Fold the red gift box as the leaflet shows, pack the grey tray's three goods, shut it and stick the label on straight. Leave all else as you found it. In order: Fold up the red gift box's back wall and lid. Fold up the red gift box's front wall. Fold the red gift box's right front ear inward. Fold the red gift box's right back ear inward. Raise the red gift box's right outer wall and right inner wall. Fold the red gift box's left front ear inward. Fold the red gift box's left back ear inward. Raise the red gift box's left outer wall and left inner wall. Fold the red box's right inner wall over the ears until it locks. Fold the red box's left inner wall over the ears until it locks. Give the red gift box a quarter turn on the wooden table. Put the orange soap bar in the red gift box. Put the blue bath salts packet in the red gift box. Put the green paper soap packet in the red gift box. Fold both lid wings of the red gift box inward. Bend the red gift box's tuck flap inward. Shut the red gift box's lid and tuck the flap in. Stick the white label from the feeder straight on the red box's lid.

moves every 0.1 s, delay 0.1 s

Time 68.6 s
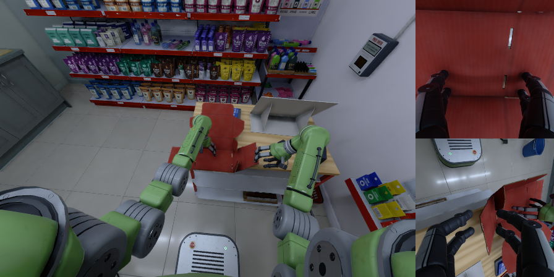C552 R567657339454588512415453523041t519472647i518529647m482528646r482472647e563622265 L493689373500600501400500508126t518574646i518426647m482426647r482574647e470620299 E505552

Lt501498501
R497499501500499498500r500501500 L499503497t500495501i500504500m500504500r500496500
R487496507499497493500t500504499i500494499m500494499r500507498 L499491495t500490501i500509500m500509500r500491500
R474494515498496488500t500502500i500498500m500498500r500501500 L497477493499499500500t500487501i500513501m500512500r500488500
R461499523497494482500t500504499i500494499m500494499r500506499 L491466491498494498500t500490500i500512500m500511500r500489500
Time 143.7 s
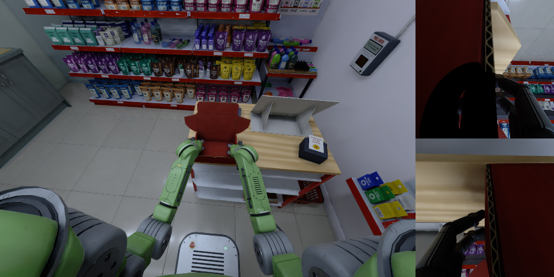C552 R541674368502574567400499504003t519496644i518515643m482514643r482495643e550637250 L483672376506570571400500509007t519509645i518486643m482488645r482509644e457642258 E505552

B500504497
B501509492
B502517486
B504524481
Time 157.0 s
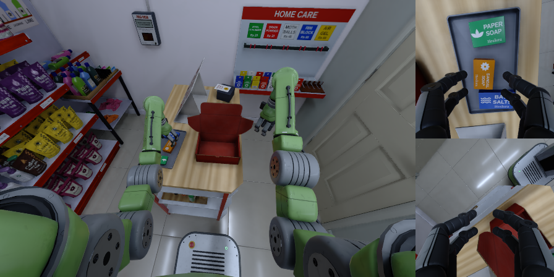C552 R568632367501600500430500429028t519478647i518522646m482522646r482478646e558591294 L443663373501600501405501533063t519540646i518460646m482460646r482540646e449618297 E505552

hold
hold
L501510499500500501500t500501500i500499500m500499500r500501500
L502520499
L502522498499501500500
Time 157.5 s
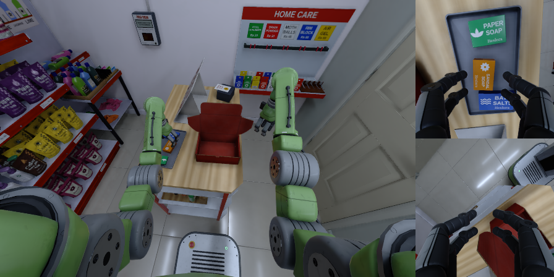C552 R568632367501600500430500429028t519478647i518522646m482522646r482478646e558591294 L443666373500600500405500533064t519540646i518460646m482460646r482540646e449619297 E505552

L501518499
L501516499
L500514498
L500508498
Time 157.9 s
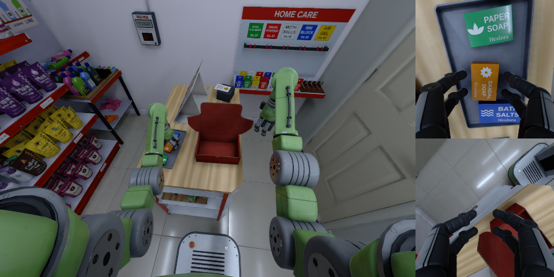C552 R568632367501600500430500429028t519478647i518522646m482522646r482478646e558591294 L444674373501600499406501533065t519540646i518460646m482460646r482541646e449622297 E505552

hold
hold
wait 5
L501499499t500494500i500506500m500506500r500494500
Lt500489500i500511500m500511500r500489500
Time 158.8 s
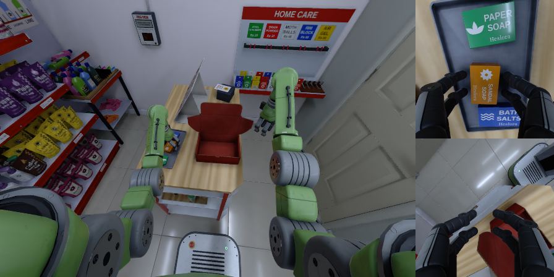C552 R568632367501600500430500429028t519478647i518522646m482522646r482478646e558591294 L444675373500600500406500533065t519540646i518460646m482460646r482540646e449623296 E505552

Lt500488500i500512500m500512500r500488500
Lt500499500i500502500m500501500r500498500
Lt500497499i500505499m500505499r500495499
Lt500493498i500511497m500510498r500490498
Lt500491498i500513497m500513497r500487497
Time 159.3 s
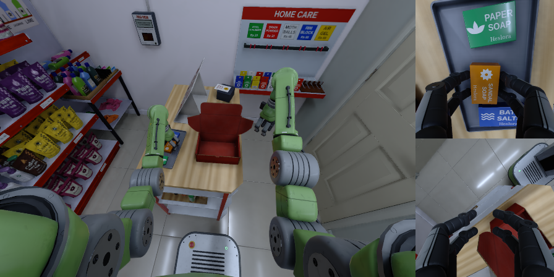C552 R568632367501600500430500429028t519478647i518522646m482522646r482478646e558591294 L444675373500600500406500533047t519531646i518469646m482469646r482531646e449623296 E505552

hold
Lm500511498
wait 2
L500491498
L501482498
L504474498
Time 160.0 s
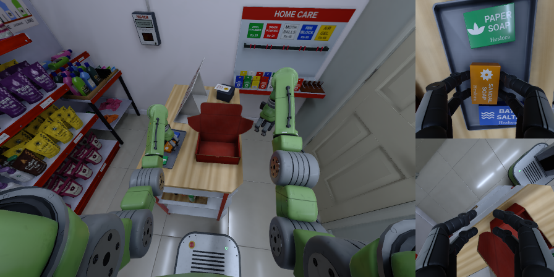C552 R568632367501600500430500429028t519478647i518522646m482522646r482478646e558591294 L444673373500600500406500533045t519530646i518469646m482470646r482531646e449623296 E505552

L511470497500499500500
L525470495500497500500
L539474493500496500500
L550477491500495500500
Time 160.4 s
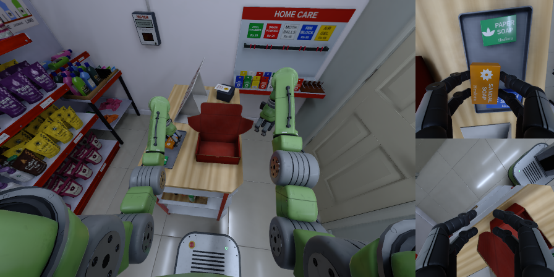C552 R569632367501600500430500429028t519478647i518522646m482522646r482478646e559591294 L451662372500600500405500531045t519531646i518470646m482470646r482531646e451618296 E505552

L556479490500494500500
L558482491499494500500
L558485492499494500500
L558487493500494499500
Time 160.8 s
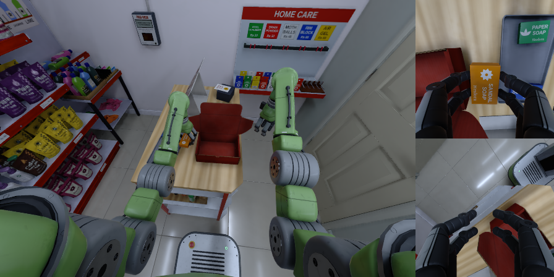C552 R568632367501600500430500429028t519478647i518522646m482522646r482478646e558591294 L474654368499600500403499523045t519530646i518470646m482470646r482531646e460613295 E505552

L559490494500495499500
L560493495500495499500e527490507
L560495496500495500500e529490509
L560496496500495499500e530489509
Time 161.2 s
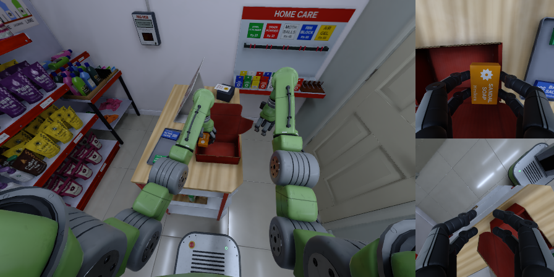C552 R568631367501600500430500429028t519478647i518522646m482522646r482478646e558591294 L499650367500600500401500515045t519530646i518470646m482470646r482531646e471607296 E505552

Re500499502 L558495497500495499500e530487510
L548497497500496499500
L536497497501497499500
L519498497
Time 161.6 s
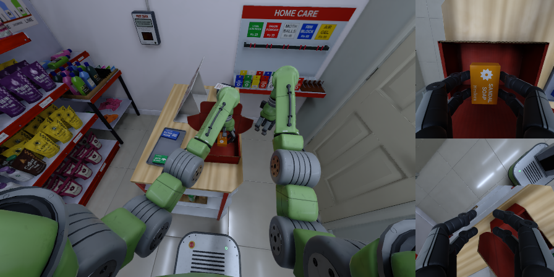C552 R568630367501600500430500429028t519478647i518522646m482522646r482478646e558590294 L521648366499600500400499509045t519530646i518470646m482470646r482531646e482601300 E505552

hold
L499499499
hold
hold
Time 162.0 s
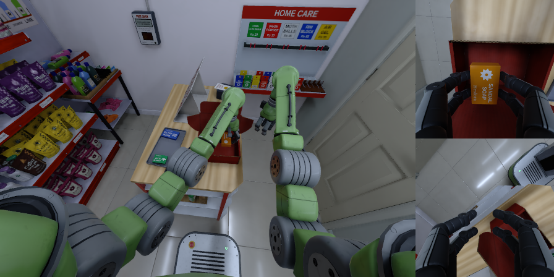C552 R568630367501600500430500429028t519478647i518522646m482522646r482478646e558590294 L525648366500600500400500508045t519530646i518470646m482470646r482531646e485600300 E505552

hold
hold
L498499499
hold
hold
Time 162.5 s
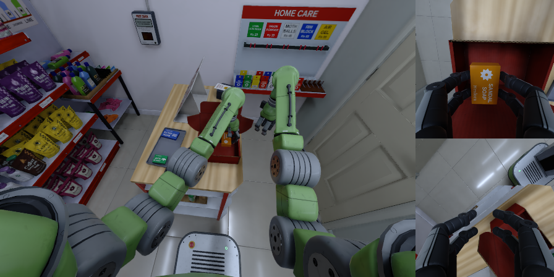C552 R568630367501600500430500429028t519478647i518522646m482522646r482478646e558590294 L524648366500600500400500508045t519530646i518470646m482470646r482531646e485600300 E505552

L498499498
hold
hold
L499507499
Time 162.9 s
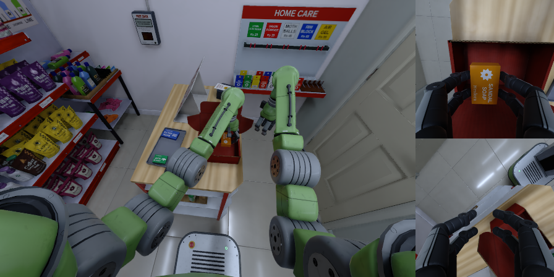C552 R568630367501600500430500429028t519478647i518522646m482522646r482478646e558590294 L524648366500600501400500508045t519530646i518470646m482470646r482531646e485601300 E505552

L499517499
L498527498
L498533498
L498536499500500500500
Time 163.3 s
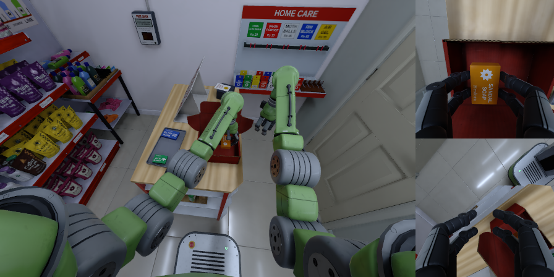C552 R568630367501600500430500429028t519478647i518522646m482522646r482478646e558590294 L524655366500600500400500508045t519530646i518470646m482470646r482531646e485604299 E505552

L499534499
L499528499
L499523498
L499516499
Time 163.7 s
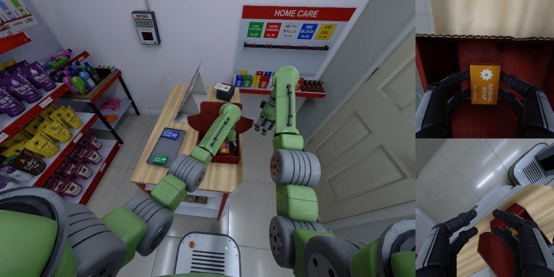C552 R568630367501600500430500429028t519478647i518522646m482522646r482478646e558590294 L524669366500600500400500508045t519530646i518470646m482470646r482531646e484610299 E505552

L499509499
L499503499
hold
hold
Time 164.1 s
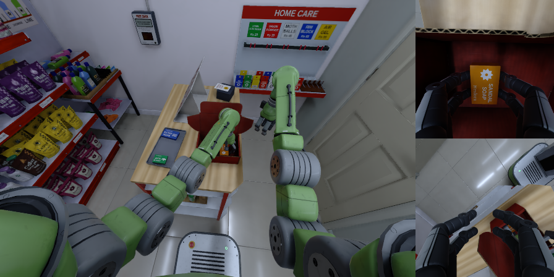C552 R568630367501600500430500429028t519478647i518522646m482522646r482478646e558590294 L524674366500600500400500508045t519530646i518470646m482470646r482531646e484612299 E505552

Lt500494499i500508498m500508498r500491498
Lt500498500i500503500m500503500r500497500
Lt500501500i500499500m500499500r500501500
Lt500501500i500499500m500499500r500501500
Lt500502500i500498500m500498500r500502500
Lt500502500i500498500m500498500r500502500
Lt500503500i500497500m500497500r500503500
L499493499t500504500i500496500m500496500r500504500
L499480499t500509500i500491500m500491500r500509500
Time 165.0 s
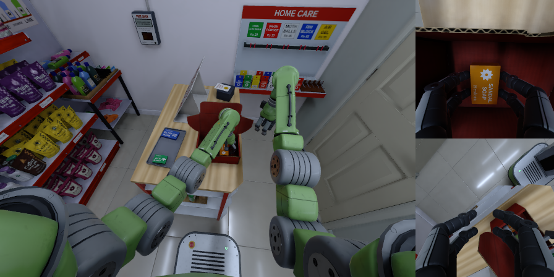C552 R568630367501600500430500429028t519478647i518522646m482522646r482478646e558590294 L524674366500600500400500508052t519534646i518466646m482467646r482534646e484612299 E505552

L498465498t500509500i500490500m500490500r500510500
R499499498 L495452497500499500500t500507500
L486449496500497500500
L471460494500493500500
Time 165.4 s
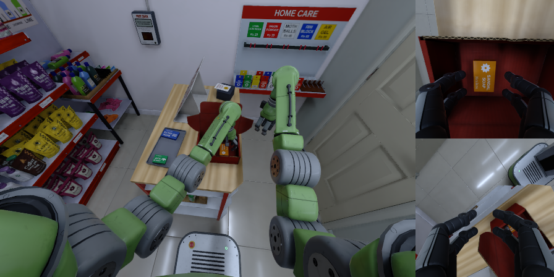C552 R568631367501600500430500429028t519478647i518522646m482522646r482478646e558590294 L523662365500600501400500507071t519543646i518457646m482457646r482543646e484607298 E505552

L456473492499490500500e478497491
L443486491499487500500e472506489
L435492492499485500500
L432496494499482501500
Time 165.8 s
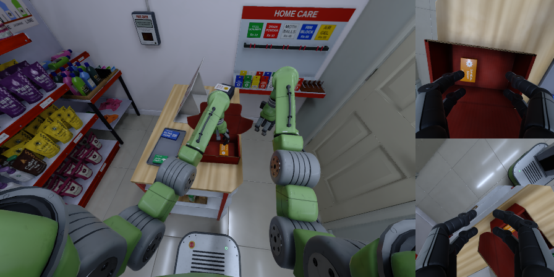C552 R568631367501600500430500429028t519478647i518522646m482522646r482478646e558591294 L507650363501600501400501494073t519544646i518456646m482456646r482544646e475607294 E505552

L434496500499479501500
L435496507499476501500
L437497514499472500500
L441500521500470500500
